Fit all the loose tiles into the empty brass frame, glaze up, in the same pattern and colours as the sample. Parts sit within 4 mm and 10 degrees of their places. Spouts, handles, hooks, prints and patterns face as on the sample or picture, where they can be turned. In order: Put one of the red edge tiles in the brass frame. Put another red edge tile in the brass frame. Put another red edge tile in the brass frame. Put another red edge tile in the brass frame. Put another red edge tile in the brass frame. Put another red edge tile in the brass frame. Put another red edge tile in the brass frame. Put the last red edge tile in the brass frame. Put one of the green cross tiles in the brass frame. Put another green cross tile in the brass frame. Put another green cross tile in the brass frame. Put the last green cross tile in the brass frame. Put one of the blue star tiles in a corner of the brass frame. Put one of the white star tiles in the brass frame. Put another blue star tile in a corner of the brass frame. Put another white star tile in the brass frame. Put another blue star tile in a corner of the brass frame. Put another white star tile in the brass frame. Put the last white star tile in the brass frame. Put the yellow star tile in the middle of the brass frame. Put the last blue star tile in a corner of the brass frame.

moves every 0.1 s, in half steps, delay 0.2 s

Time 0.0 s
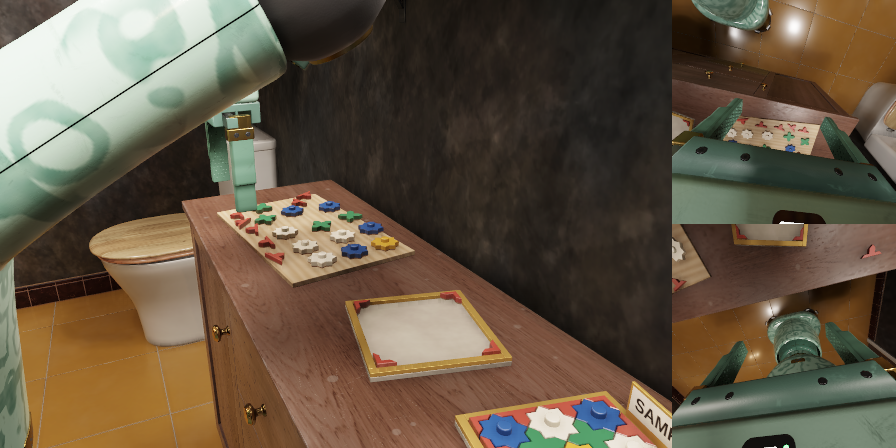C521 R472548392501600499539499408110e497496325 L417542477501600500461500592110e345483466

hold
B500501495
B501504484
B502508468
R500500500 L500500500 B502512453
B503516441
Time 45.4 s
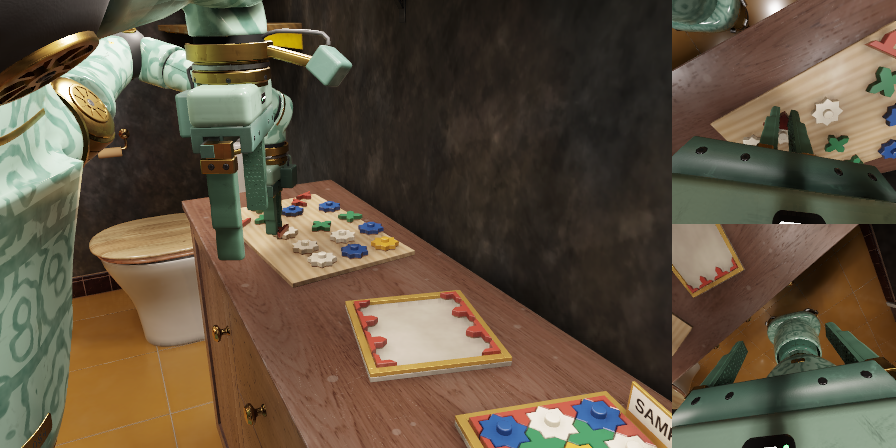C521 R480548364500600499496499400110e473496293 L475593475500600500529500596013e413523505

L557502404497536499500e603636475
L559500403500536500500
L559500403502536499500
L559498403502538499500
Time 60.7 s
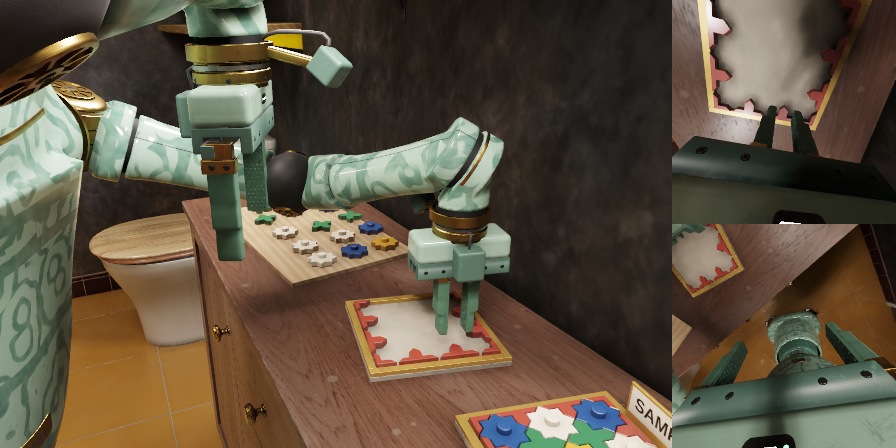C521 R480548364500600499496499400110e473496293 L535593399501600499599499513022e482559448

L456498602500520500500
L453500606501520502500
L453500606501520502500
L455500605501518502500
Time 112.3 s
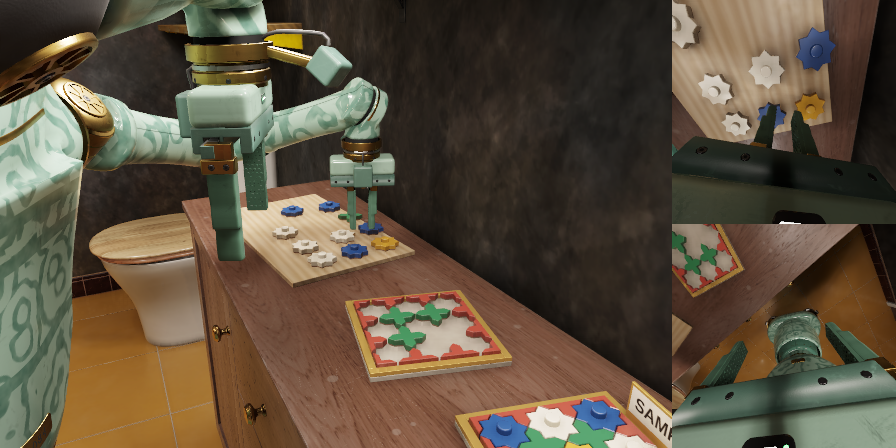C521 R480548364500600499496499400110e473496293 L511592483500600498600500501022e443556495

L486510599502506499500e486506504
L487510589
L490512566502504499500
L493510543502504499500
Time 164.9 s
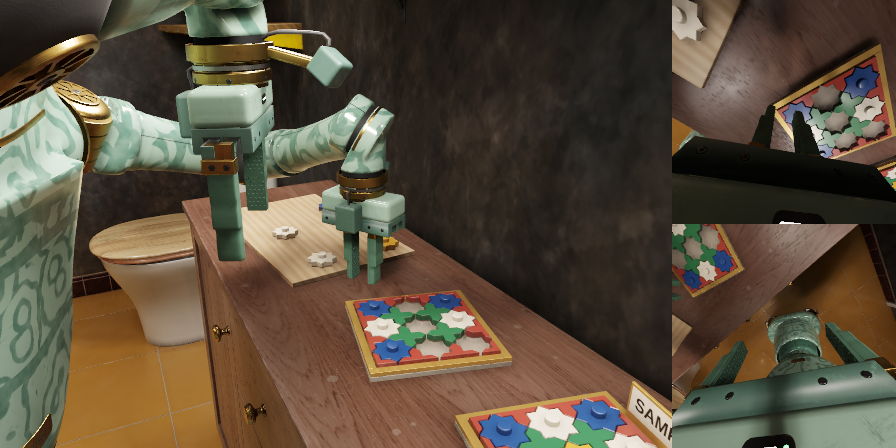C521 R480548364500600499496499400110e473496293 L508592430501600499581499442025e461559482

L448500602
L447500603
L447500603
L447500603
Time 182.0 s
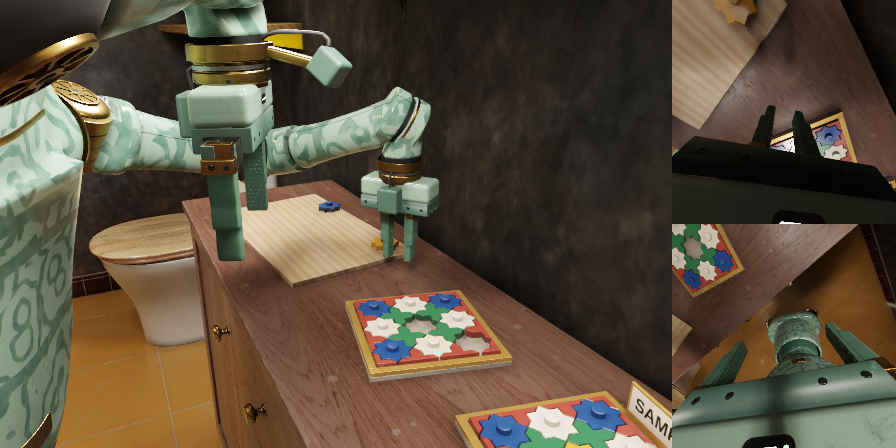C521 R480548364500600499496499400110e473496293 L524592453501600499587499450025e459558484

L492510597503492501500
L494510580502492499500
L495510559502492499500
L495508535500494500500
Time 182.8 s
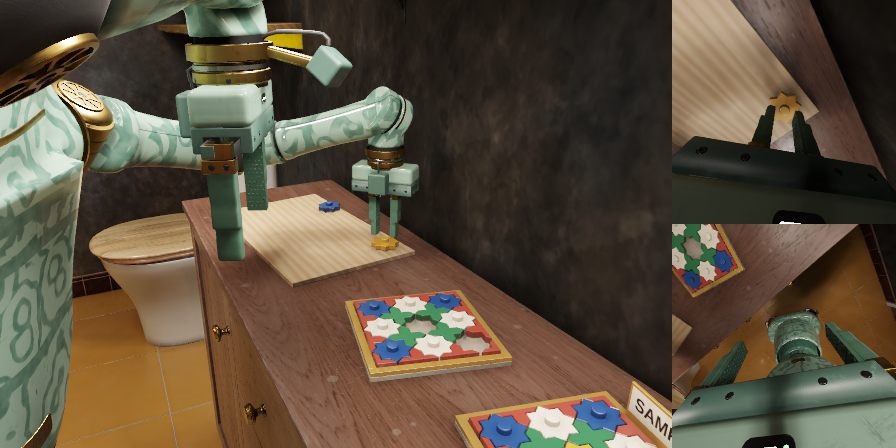C521 R480548364500600499496499400110e473496293 L522596481501600499591499459025e452558490

hold
L498506501
L498512501
L500512500
L499510498
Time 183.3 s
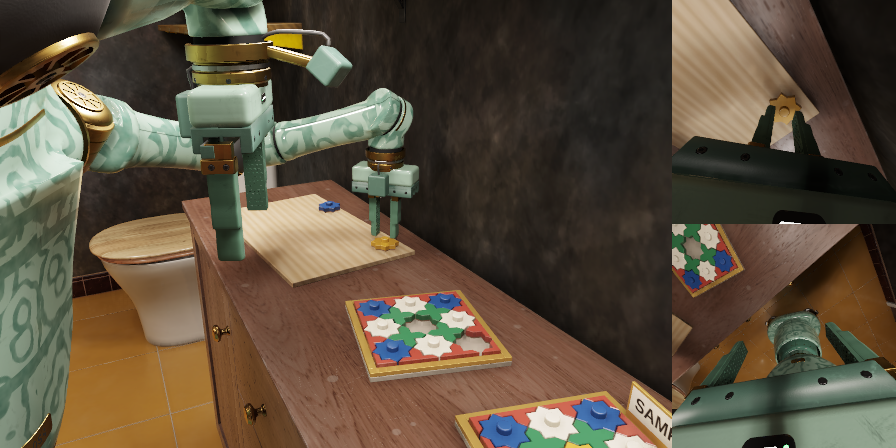C521 R480548364500600499496499400110e473496293 L522598481501600499591499459025e451558490

hold
hold
hold
L500498500502500499475
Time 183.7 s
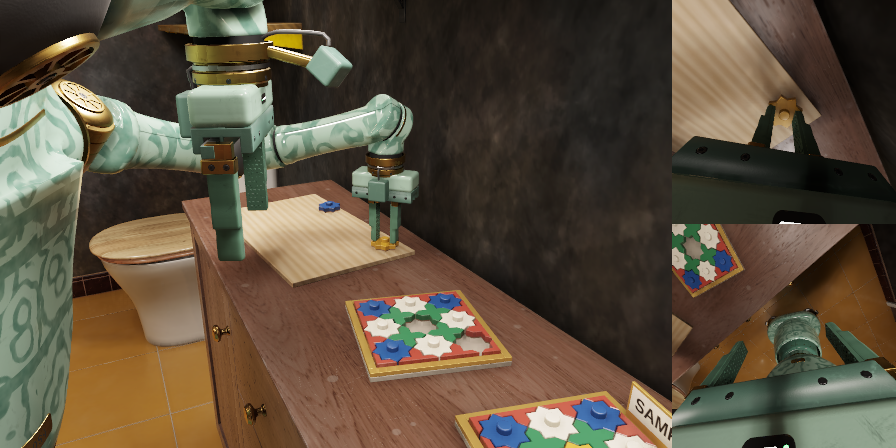C521 R480548364500600499496499400110e473496293 L522599481501600499591499459025e451559490

hold
L497500499500500500500
hold
L500500500
hold
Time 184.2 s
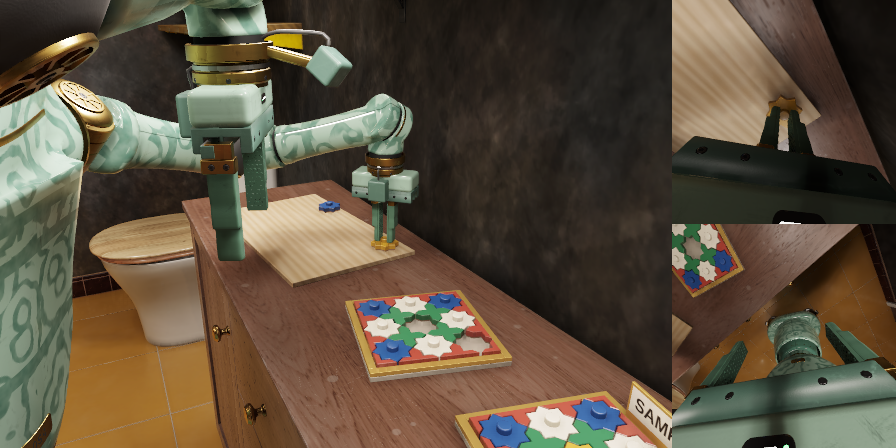C521 R480548364500600499496499400110e473496293 L522599481501600499591499459013e451559490

hold
hold
L497490499
L499480498
L500466496500498500500
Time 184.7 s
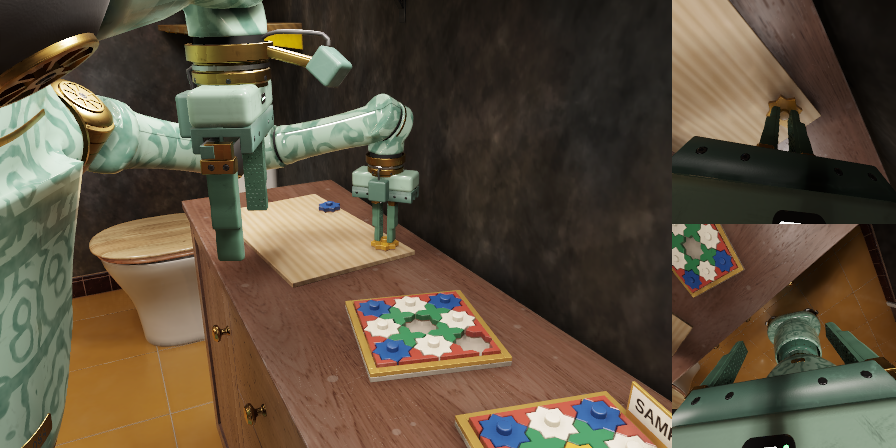C521 R480548364500600499496499400110e473496293 L522599481501600499591499459013e451559490

L501458486
L503466461500496500500
L505480432500494500500
L507492408500492500500e528506477
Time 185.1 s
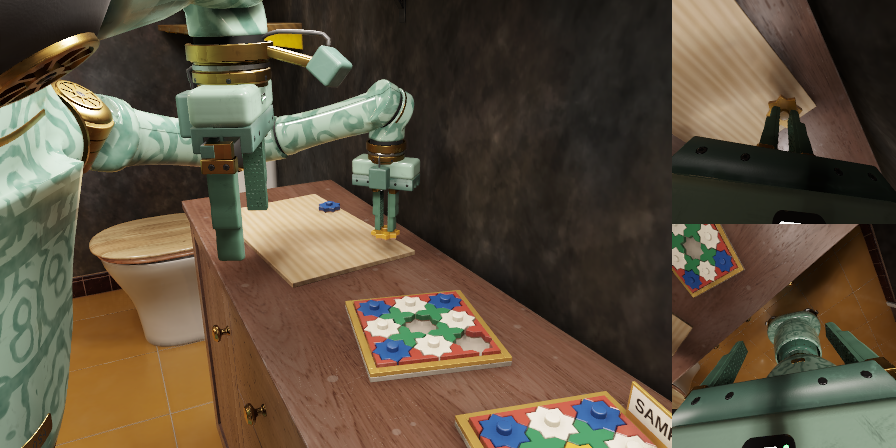C521 R480548364500600499496499400110e473496293 L523592477501600499592499460013e453555490

L508496391500492500500
L510498386500494500500
L509498384498494501500
L507500385498492501500
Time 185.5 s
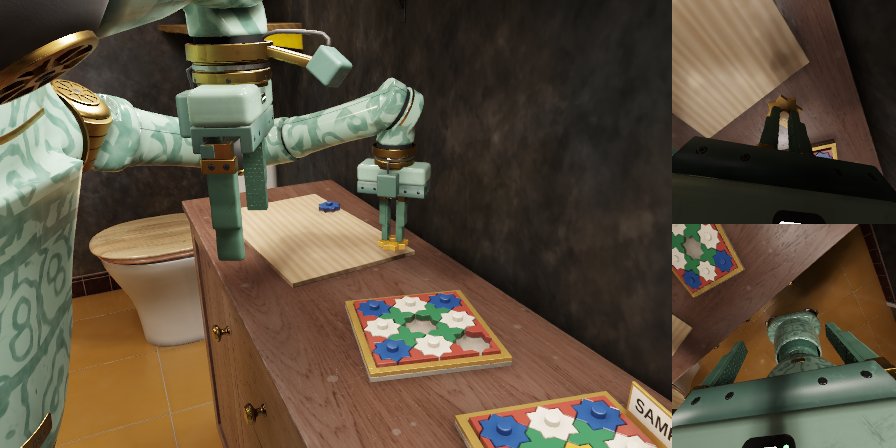C521 R480548364500600499496499400110e473496293 L524591458501600500594499465013e458556486

L509500384499492498500
L508504387499492498500
L509508388500492500500e544510437
L508512398500494500500
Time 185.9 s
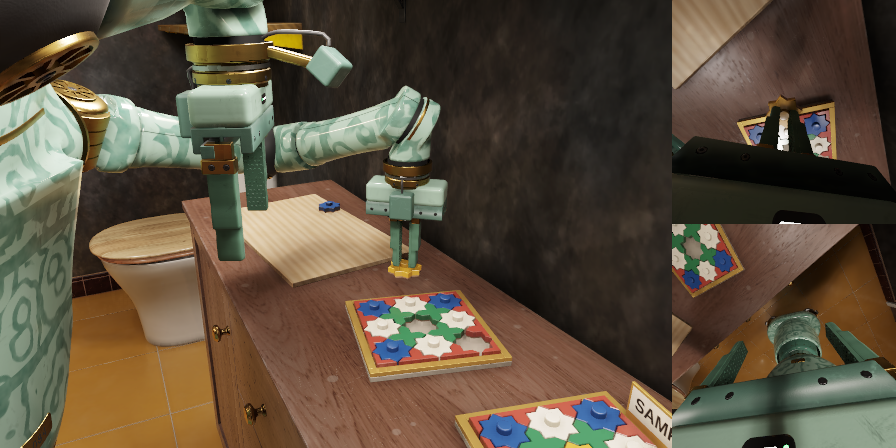C521 R480548364500600499496499400110e473496293 L526591434501600500595499470013e468555477

L507514413497494499500
L503514438497494499500
L501512462
L501508481500498500500
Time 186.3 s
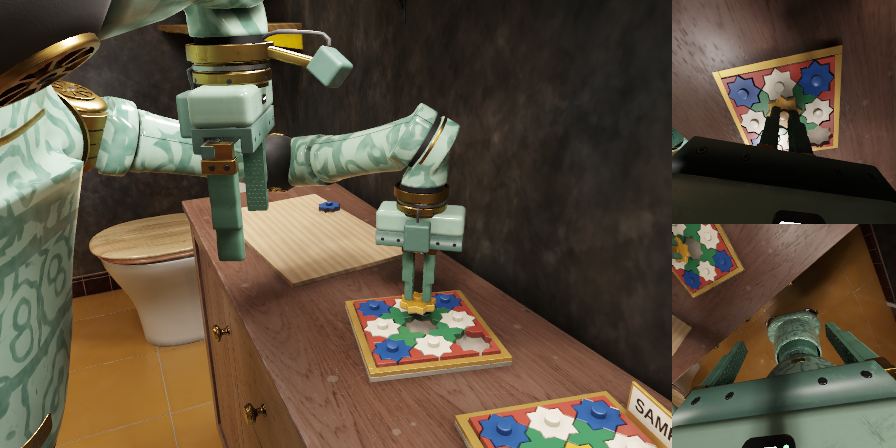C521 R480548364500600499496499400110e473496293 L528594413500600499597500475013e476557464

L500506493
hold
L498500501
hold
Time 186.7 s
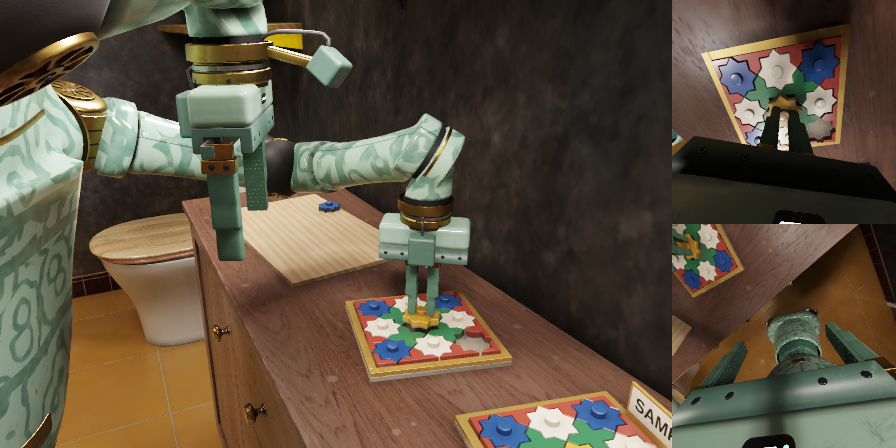C521 R480548364500600499496499400110e473496293 L528596410500600499597500476013e478558460

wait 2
L498500501
L498502501500502500500
L498508501
L498512501
L500512500
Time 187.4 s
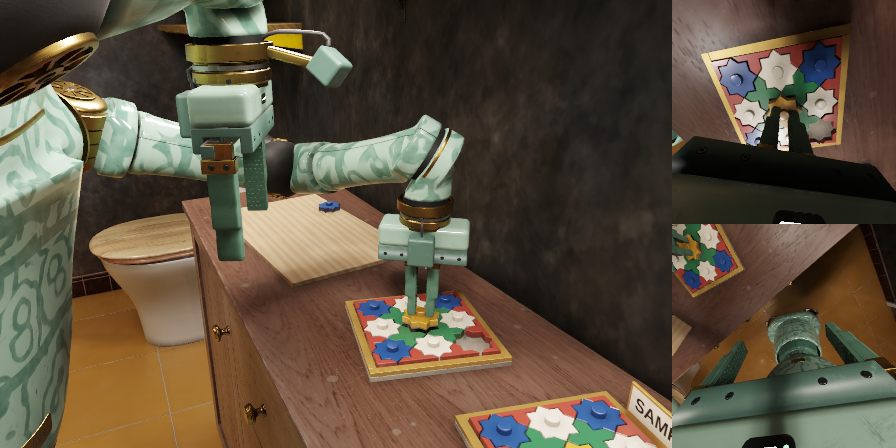C521 R480548364500600499496499400110e473496293 L528596410500600499597500476013e478559460

L499510498
L499506498
L498504501
L498502501
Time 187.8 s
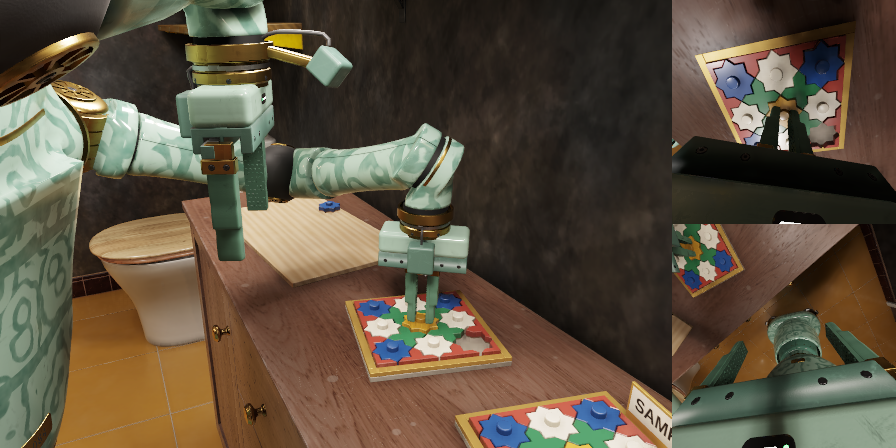C521 R480548364500600499496499400110e473496293 L528599410500600499597500476013e477561460

hold
hold
L499500498500500500512
hold
hold
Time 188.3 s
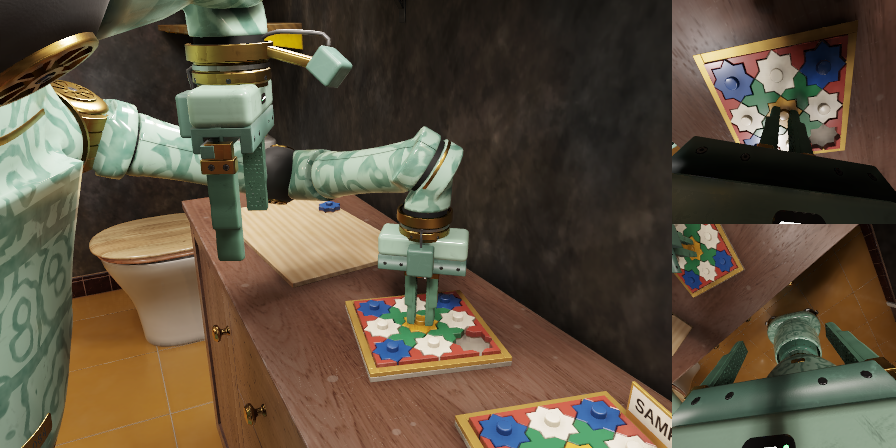C521 R480548364500600499496499400110e473496293 L528600410500600499597500476013e477561460

hold
L498494501
L498488501
L499478503
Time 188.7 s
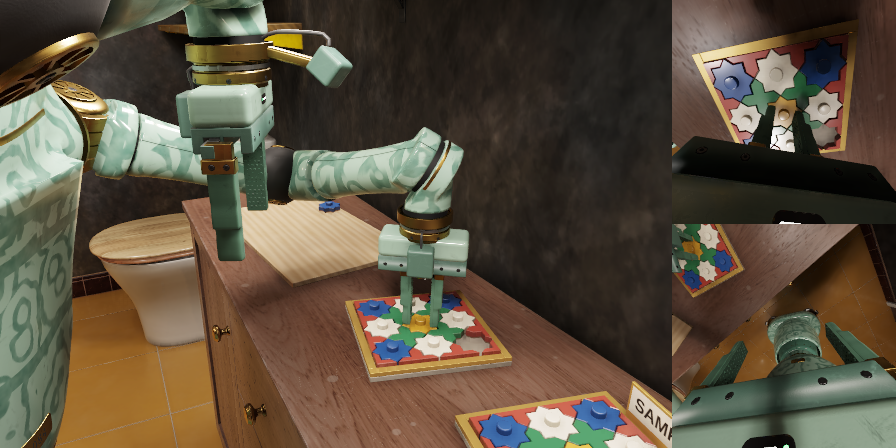C521 R480548364500600499496499400110e473496293 L528600410500600499597500476025e477561460

L499466505
L494464522500502500500
L488474547e484490537
L481486571500502500500e468500553
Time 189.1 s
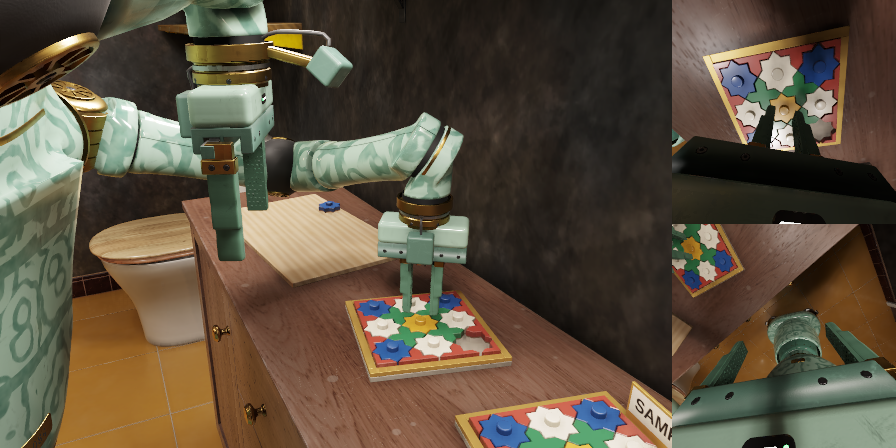C521 R480548364500600499496499400110e473496293 L527594412500600499597500475025e477557462

L475496591500502500500
L472496602500504500500
L472498607
L472500607500502500500
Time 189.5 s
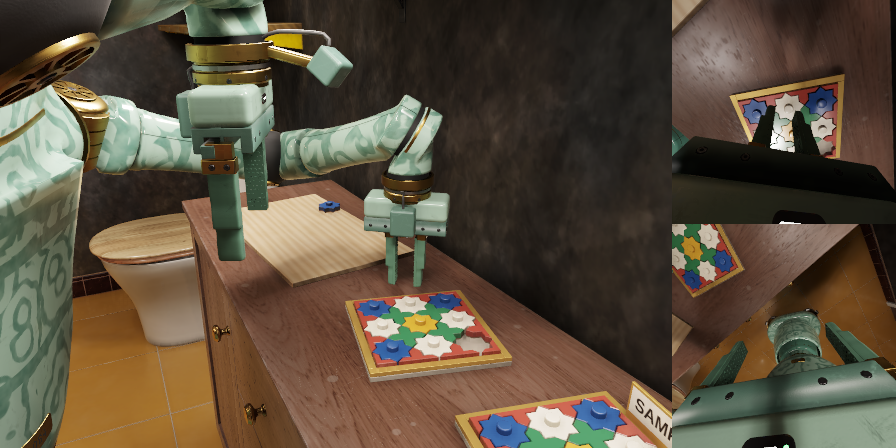C521 R480548364500600499496499400110e473496293 L523592430501600499596499473025e469557475

L470500608500504500500
L470498608e440496551
L472498607501502502500e440496544
L472500607501502502500
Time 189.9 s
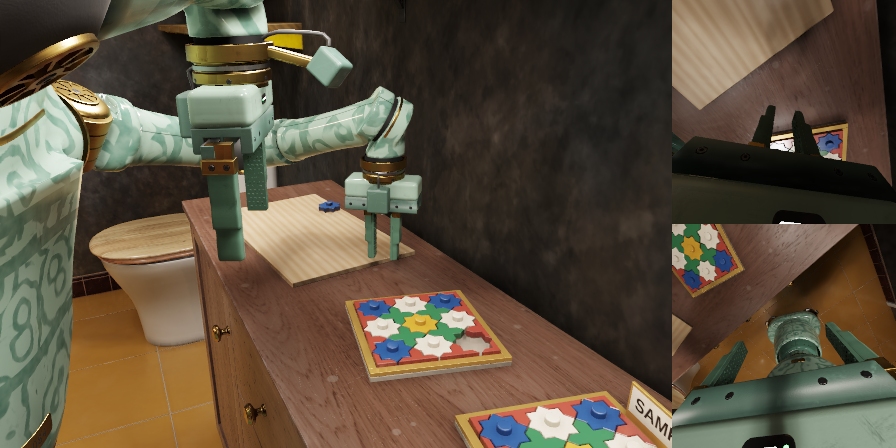C521 R480548364500600499496499400110e473496293 L518592450501600499596498471025e459556486

L470498608
L470498608500502500500
L472498607500504500500
L474498606
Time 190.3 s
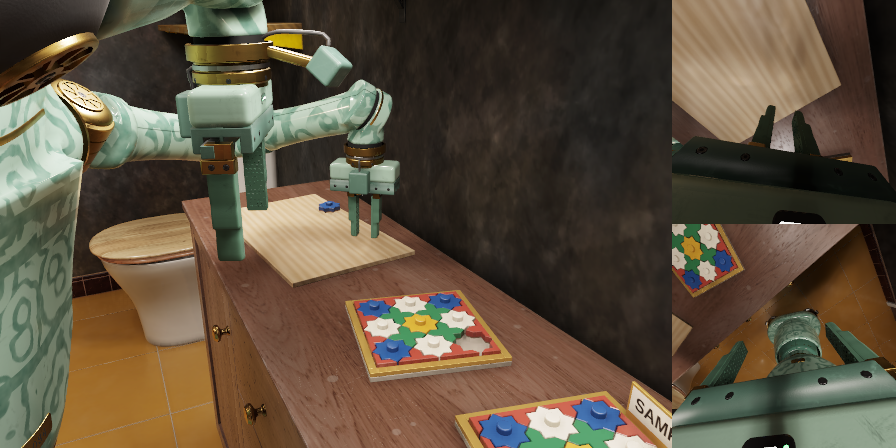C521 R480548364500600499496499400110e473496293 L511592476501600499595499469025e443552497

L472498607502502499500
L470500608502504499500
L472500607
L471502605500502500500
